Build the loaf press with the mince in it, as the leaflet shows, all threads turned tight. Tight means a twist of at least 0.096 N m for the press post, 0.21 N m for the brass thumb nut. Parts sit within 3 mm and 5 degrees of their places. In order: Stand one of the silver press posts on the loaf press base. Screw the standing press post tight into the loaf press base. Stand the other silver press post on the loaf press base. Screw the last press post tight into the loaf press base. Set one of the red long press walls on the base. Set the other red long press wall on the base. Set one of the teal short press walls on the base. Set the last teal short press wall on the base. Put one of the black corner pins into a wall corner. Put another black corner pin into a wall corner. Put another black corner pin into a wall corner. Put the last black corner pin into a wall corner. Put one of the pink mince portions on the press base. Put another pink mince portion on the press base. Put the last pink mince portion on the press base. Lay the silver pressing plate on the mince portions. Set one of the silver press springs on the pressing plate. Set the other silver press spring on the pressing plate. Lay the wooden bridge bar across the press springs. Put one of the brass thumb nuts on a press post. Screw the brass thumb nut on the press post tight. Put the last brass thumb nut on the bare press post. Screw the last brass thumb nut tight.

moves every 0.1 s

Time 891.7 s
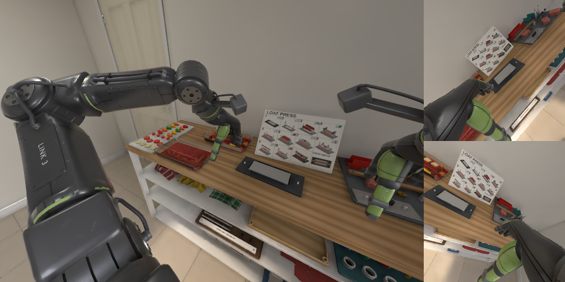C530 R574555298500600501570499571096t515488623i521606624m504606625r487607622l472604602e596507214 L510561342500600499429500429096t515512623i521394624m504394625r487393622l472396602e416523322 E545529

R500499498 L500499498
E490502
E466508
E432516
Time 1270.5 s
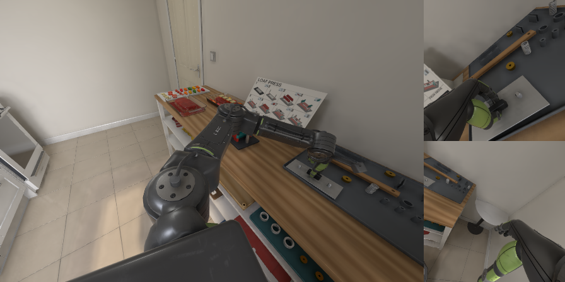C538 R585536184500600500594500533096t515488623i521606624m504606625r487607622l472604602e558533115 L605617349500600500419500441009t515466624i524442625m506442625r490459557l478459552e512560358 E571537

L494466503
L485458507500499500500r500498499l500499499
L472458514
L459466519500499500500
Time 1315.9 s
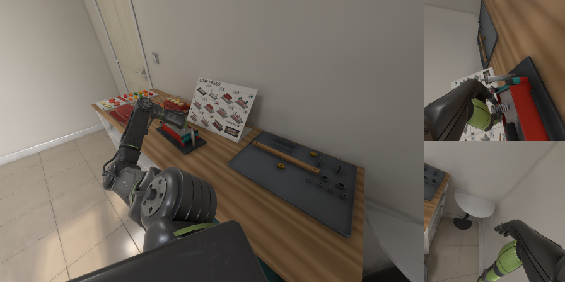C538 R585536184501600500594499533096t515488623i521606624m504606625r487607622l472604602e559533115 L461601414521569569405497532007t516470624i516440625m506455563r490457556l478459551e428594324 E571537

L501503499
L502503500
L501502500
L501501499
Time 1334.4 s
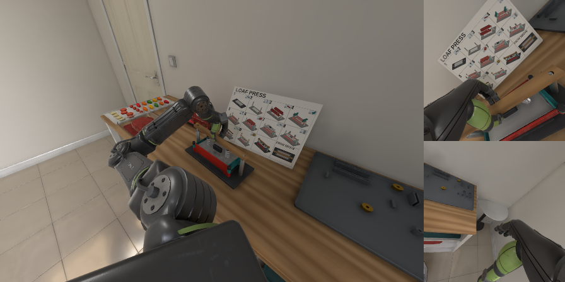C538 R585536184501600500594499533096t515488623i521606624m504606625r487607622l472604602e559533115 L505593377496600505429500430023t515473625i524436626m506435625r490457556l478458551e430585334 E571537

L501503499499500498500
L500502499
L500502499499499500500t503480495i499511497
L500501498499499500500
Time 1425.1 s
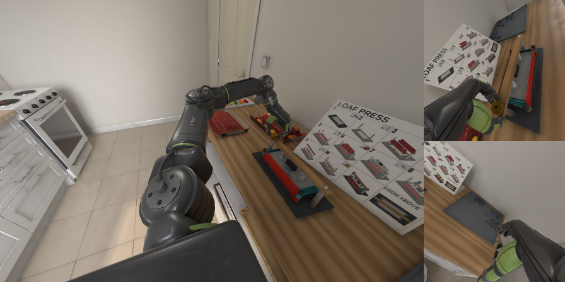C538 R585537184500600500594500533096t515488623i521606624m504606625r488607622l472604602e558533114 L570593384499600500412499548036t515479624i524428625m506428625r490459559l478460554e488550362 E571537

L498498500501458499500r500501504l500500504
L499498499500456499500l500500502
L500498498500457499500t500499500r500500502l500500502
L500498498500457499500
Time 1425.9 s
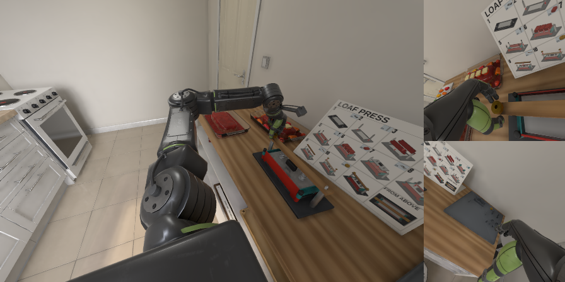C538 R585537184501600500594499533096t515488623i521606624m504606625r488607622l472604602e559533115 L570593384500600500433499426036t515478624i524428625m506428626r490460565l479460559e475552362 E571537

L500498499500446499500l500501501
L500499499500443499500
L501499499501442500500
L501499499500443501500e554479490
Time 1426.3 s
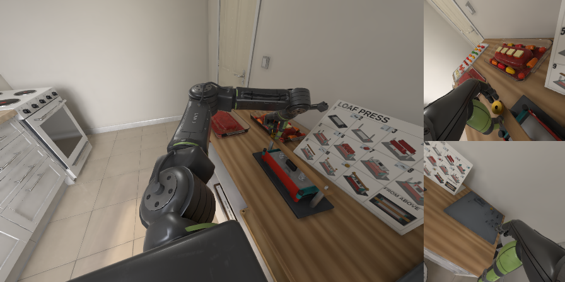C538 R585537184501600500594499533096t515488623i521606624m504606625r488607622l472604602e558533115 L570593384501600500509500400036t515478624i524428625m506428626r490460566l478461560e492546361 E571537

L500499499500443501500
L499497500501442500500
L499499499500445500500t500495500i500505500m500505500e547498484
L499500498500454500500e539497484
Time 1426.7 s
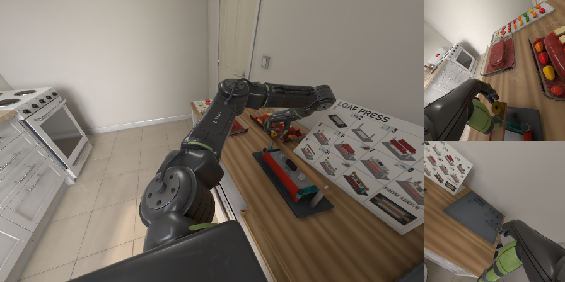C538 R585536184500600500594499533096t515488623i521606624m504606625r488607622l472604602e558533115 L570593384500600500574499432034t515478624i524429625m506429626r490460566l478461560e513541356 E571537

L499499499501465500500i500505500m500506500e529494485
L499499499500482500500t500496500i500505500m500506500
L499498499500498500500t500496500i500501500m500505500
L498499499500515500500t500501500i500502499m500501499
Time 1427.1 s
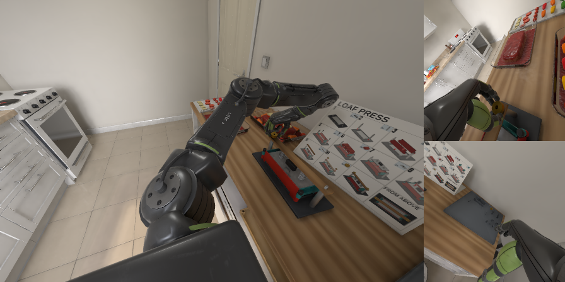C538 R584537184500600500594499533096t515488623i521606624m504606625r488607622l472604602e558533115 L570593384500600500589500455024t515473625i524433626m506435626r490460566l478461560e520540352 E571537

L499499500500528500500t500494498i499505498m500503498l501499499
L499499500499540500500t500488496i499508498m500506497r500500497l501500497e469493511
L499499500499547500500i499506499m500505498l501500497
L499498500500550500500t500489497i499506499r500500497l501500497
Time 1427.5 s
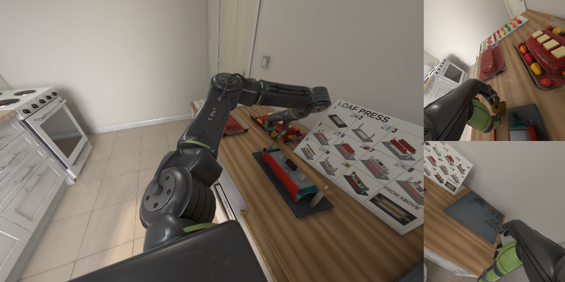C538 R585536184500600500594499533096t515488623i521606624m504606625r488607622l472604602e558533115 L569593384500600500547500412023t516472624i524434625m506436625r490460563l479461557e507538357 E571537

L500498500500551500500r500500497l501500497
L500499500499551500500
L500499499499551500500r500500497l500500498
L500499499500550500500r500499497l500500498
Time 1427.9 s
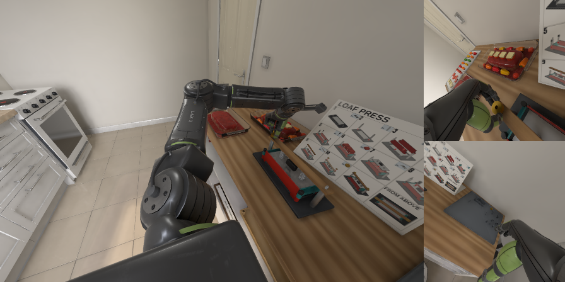C538 R585536184500600500594499533096t515488623i521606624m504606625r488607622l472604602e559533115 L570593384500600499474499403023t515472624i524434625m506435625r490460560l479461554e488544361 E571537

L500499499500551500500
L500499500500550500500r500499498l500499498
L500500500500548500500
L500500500500546501500t501488497i499507498m500506498r499499498e487507499
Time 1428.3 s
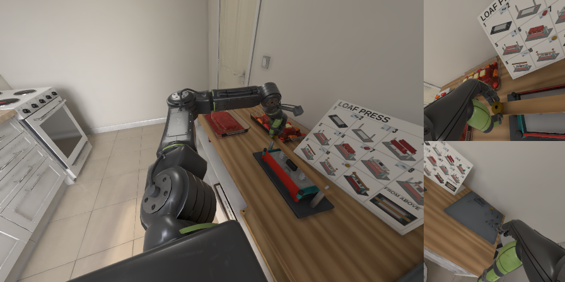C538 R585536184501600500594499533096t515488623i521606624m504606625r488607622l472604602e559533115 L570593385500600500416500446022t515472624i524434625m506436625r490459557l479460552e475552362 E571537

L500500500500544501500t501486496i499508498l500499499
L500500500500543501500t501484496m500507498r500499499
L500500500500543500500r500499499l500499499
L500501499500544500500i499508498
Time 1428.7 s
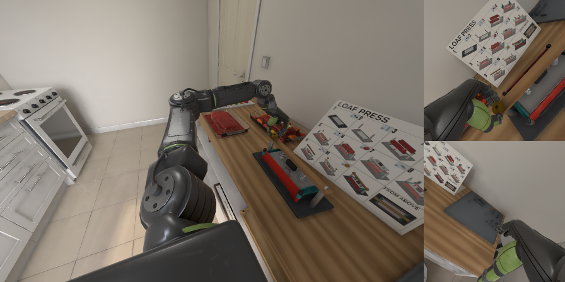C538 R585537184501600500594499533096t515488623i521606624m504606625r488607622l472604602e559533115 L570593385500600500400500507022t515472624i524434625m506436625r490458556l478459551e476552362 E571537

L500501499500547501500l500499500
L500501499500546501500
L500501499500539501500
L499501498500529501500
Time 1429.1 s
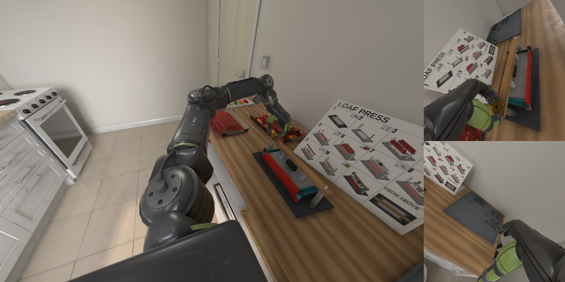C538 R585537184501600500594499533096t515488623i521606624m504606625r488607622l472604602e558533115 L570593385501600500422500563022t515472624i524434625m506436625r490457556l478458551e490550362 E571537

L499501498500515501500
L499500499500505501500
hold
hold
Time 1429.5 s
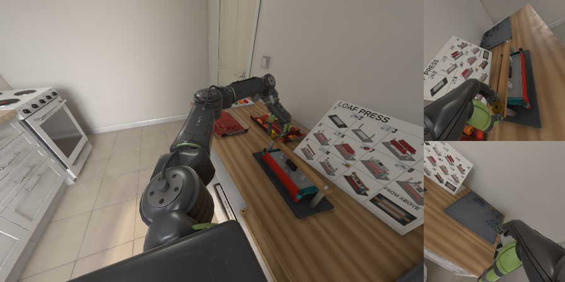C538 R585537184501600500594499533096t515488623i521606624m504606625r488607622l472604602e558533115 L570593385501600500428501569022t515472624i524435625m506436625r490457556l478458551e495550362 E571537

L499501499500499501500t500490498i499505499m500504499
L499501499501498501500t500498500i500501500m500501500
L499500499501497501500t500502500i500498500m500498500
L499500499500494500500t500503500i500496500m500496500
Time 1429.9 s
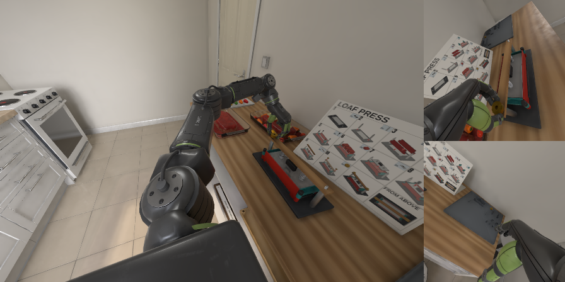C538 R585537184501600500594499533096t515488623i521606624m504606625r488607622l472604602e558533115 L570593385500600500426500567024t515474624i524434625m506435625r490457556l478458551e494550362 E571537

L499501500500483500500t500505500i500494500m500492500r500501502l500501501
L499500500501471500500t500505500i500495500r500503503l500500503e469500502
L498498499501462500500t500503500r500502506l500501504
L498497498501457499500t500501500r500501504l501503504
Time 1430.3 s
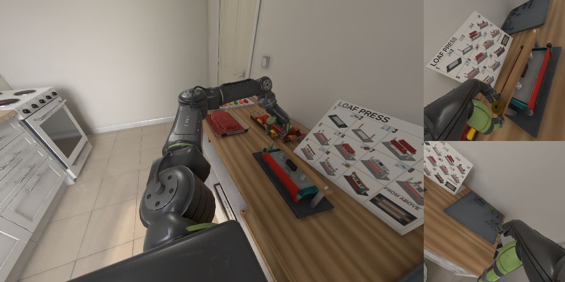C538 R585537184500600500594500533096t515488623i521606624m504606625r488607622l472604602e558533114 L570593385499600500404499527036t515479624i524428625m506428625r490460560l478459554e483550362 E571537

L499497498500456499500r500500503l501502505
L500498498500456499500r500500502
L500499499500456499500r500500502
L500498499500456499500r500500502l500500502
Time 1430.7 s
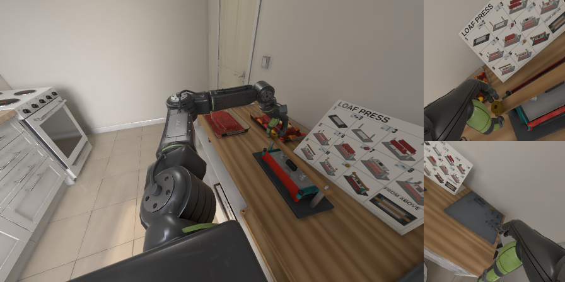C538 R585537184501600500594499533096t515488623i521606624m504606625r488607622l472604602e559533115 L570593384499600500407499463037t515479624i524428625m506427625r490460563l478461558e473553362 E571537

L500498499500455499500r500500502e505493500
L500498499501452500500r500500502
L500498499501447500500r500500502l501500500
L501499499500444500500
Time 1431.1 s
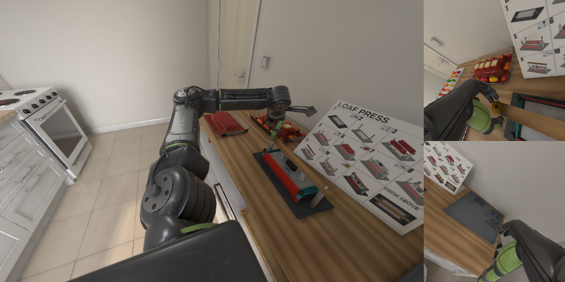C538 R585537184501600500594499533096t515488623i521606624m504606625r488607622l472604602e559533115 L569593384500600499456499410037t515479624i524428625m506427625r490460566l479461560e479549362 E571537

L501499499500443499500
L500499499501442500500
L500499499501442501500e554484489
L500499499500443500500
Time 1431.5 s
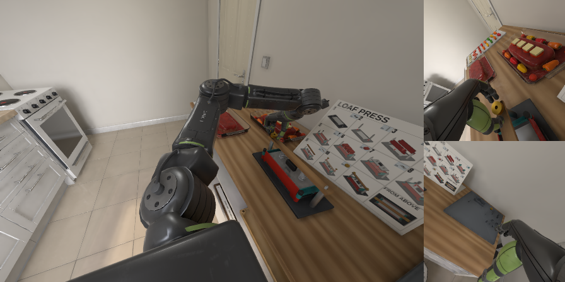C538 R585537184501600500594499533096t515488623i521606624m504606625r488607622l472604602e558533115 L570593384500600500529500404037t515479624i524428625m506427625r490460566l479461560e500543360 E571537

L499499499500443500500
L499500498500448500500t500495500i500505500m500505500e545499484
L499500498500458500500e536495484
L499498499500472500500t500495500i500505500m500505500e524494487
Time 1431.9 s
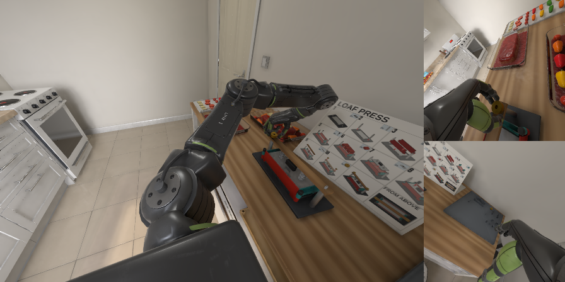C538 R585537184500600500594500533096t515488623i521606624m504606625r488607622l472604602e558533115 L570593384500600500589500454028t515475624i524432625m506432625r490460566l479461560e518541353 E571537

Lt500496500i500505500m500505500
L499498500500506500500t500496500i500501500m500505500
L499499500500520500500t500501500m500505500
L499499500500532500500t500494499i499504499m500502499r500500499
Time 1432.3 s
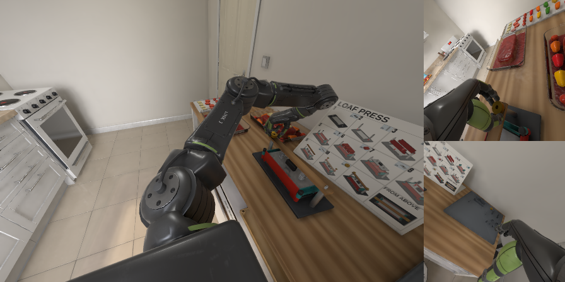C538 R584537184501600500594499533096t515488623i521606624m504606625r488607622l472604602e558533115 L570593384500600500582500442025t515474625i524433626m506435626r490460566l479461560e518539353 E571537

L499499500500543500500t501488497i499508498m500504498r500500497l500500498e465493512
L499499500499549500500t501487496
L500499500499551500500m500504498r500500497l501500497
L500499500500551500500t500488497i499508498m500505498r500500497
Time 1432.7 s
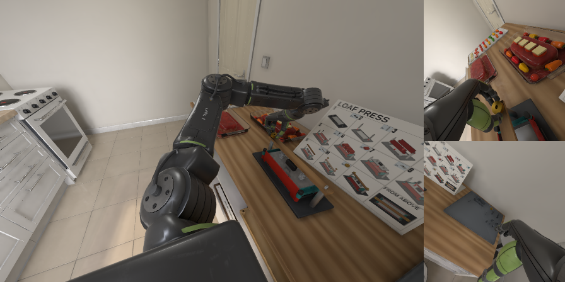C538 R585537184500600500594499533096t515488623i521606624m504606625r488607622l472604602e558533115 L570593384500600500523500403022t515472624i524434625m506435625r490460563l479461557e501539359 E571537

L500499500500551500500r500500497l501499497
L500499500499550500500r500500497
L500500500499550500500
L500500500500551500500t502488497r500499497l500500498
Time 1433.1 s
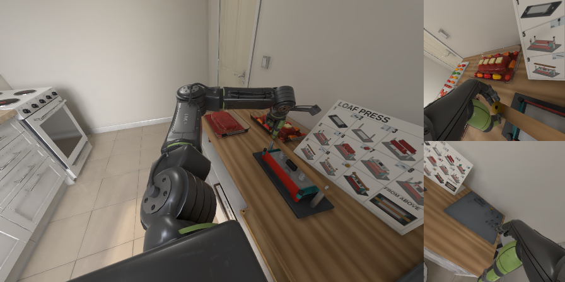C538 R585536184501600500594499533096t515488623i521606624m504606625r488607622l472604602e559533115 L570593384500600499450499414022t514472624i524435625m506436625r490460560l479460554e482547362 E571537

L500500499500550500500
L500500500500547500500
L500500500500545501500t502487497m500506498r500499498l500499498
L500501500500543501500t502485496i498508498e498499499
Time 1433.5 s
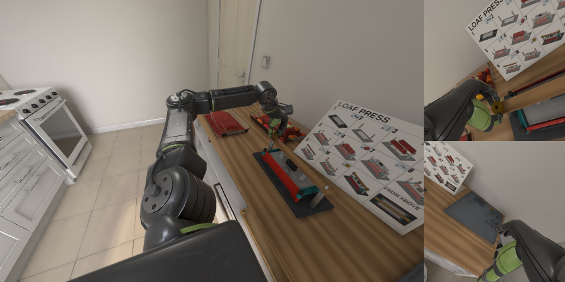C538 R585536184501600500594499533096t515488623i521606624m504606625r488607622l472604602e559533114 L570593385499600499409499458022t515472624i524435625m506436625r490459557l479460552e474553362 E571537

L500501499500543500500t501483496i498509498m500507498r499499499
L500501500500544500500t501482495r499498499l500499499
L500501500500546501500
L500501499500548501500i498510497m500507497
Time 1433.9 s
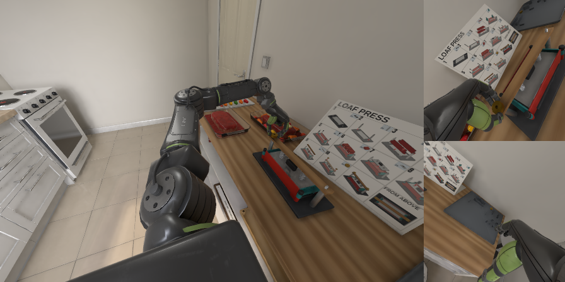C538 R585536184501600500594499533096t515488623i521606624m504606625r488607622l472604602e559533115 L570592385500600500405500530021t516472624i524434626m506436625r490457556l478458551e480550362 E571537

L500501499500544501500
L500501499500536501500
L500501498500523501500
L499501498500510501500
